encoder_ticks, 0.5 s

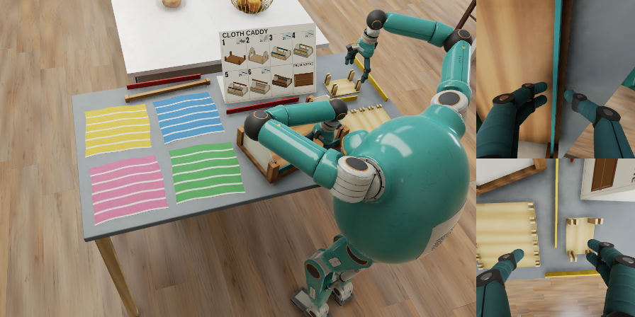R joints 81 82 -63 103 100 -91 60, 445 -333 1041, 4 3 -100, 94 -34 3, 99, tips 0 -59 146, 12 57 147, -12 57 147. L joints 88 33 -81 124 77 -91 104, 297 28 910, 12 9 -99, -99 10 -11, 26, tips 0 22 145, 12 -21 146, -12 -21 147. Torso joints 489. Base. Camera -293 929 2090, 48 -42 -77, -62 -79 5
2968,2978,1333,3219,3180,1015,2734,99,0,-59,146,12,57,147,-12,57,147,3047,2420,1131,3460,2926,1007,3234,26,0,22,145,12,-21,146,-12,-21,147,489,0,0,2048

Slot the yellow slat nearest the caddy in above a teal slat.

2971,2921,1323,3211,3145,1029,2789,65,0,-46,146,12,35,147,-12,34,147,3096,2448,1207,3471,3030,975,3231,26,0,21,146,12,-21,146,-12,-21,147,489,0,0,2048
